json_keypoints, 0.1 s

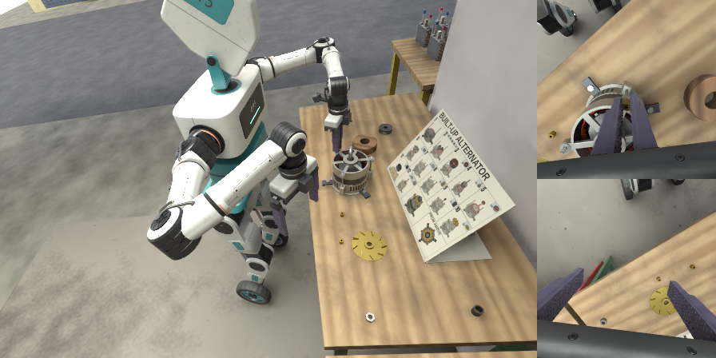R 359 -299 248, 0 0 -100, 40 91 0, 128. L 404 121 133, -1 0 -100, 24 97 0, 12. Base. Camera 521 -756 887, -32 63 -71, 94 29 -16
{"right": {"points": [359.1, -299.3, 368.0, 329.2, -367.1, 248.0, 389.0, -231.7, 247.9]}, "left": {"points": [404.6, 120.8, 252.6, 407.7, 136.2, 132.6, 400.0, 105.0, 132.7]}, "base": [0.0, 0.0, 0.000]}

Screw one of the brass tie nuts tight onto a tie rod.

{"right": {"points": [359.2, -299.1, 368.3, 329.3, -366.8, 248.3, 389.1, -231.4, 248.2]}, "left": {"points": [403.6, 120.9, 252.6, 410.1, 128.3, 132.6, 397.3, 112.9, 132.6]}, "base": [0.1, -0.1, 0.000]}
